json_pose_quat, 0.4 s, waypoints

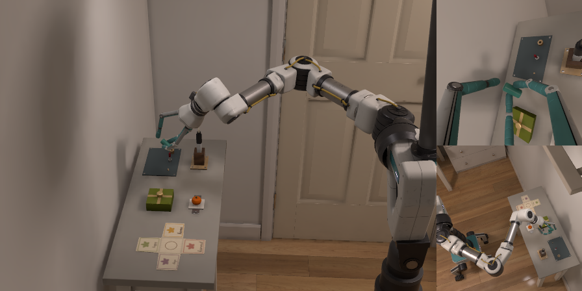R 751 -347 160, 57 -25 -78, -72 30 -62, 27, tips 0 -29 200, 13 8 200, -14 8 200. Base. Camera 502 1375 1301, 3 -83 -56, -100 -4 0
{"arm": {"position": [0.751, -0.347, 0.160], "rotation": [0.180, -0.523, 0.786, -0.277], "gripper": 0.027, "thumb": [0.000, -0.029, 0.200], "index": [0.013, 0.008, 0.200], "middle": [-0.014, 0.008, 0.200]}, "base": [0.000, 0.000, 0.000]}

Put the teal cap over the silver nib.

{"arm": {"position": [0.707, -0.387, 0.203], "rotation": [0.305, -0.461, 0.698, -0.456], "gripper": 0.012, "thumb": [0.000, -0.028, 0.199], "index": [0.006, 0.007, 0.198], "middle": [-0.007, 0.007, 0.198]}}
